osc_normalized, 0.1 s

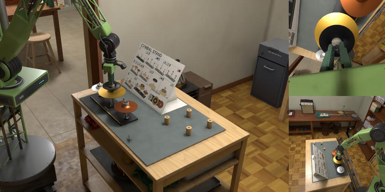R 708 50 925, 0 0 -100, 11 -99 0, 17. Base. Camera 1407 -1446 1805, -28 82 -50, 95 32 0

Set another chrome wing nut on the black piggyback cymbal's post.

[0.000, 0.000, 0.000, -0.005, 0.008, -0.173, 0.82, 0.000, 0.000, 0.000]
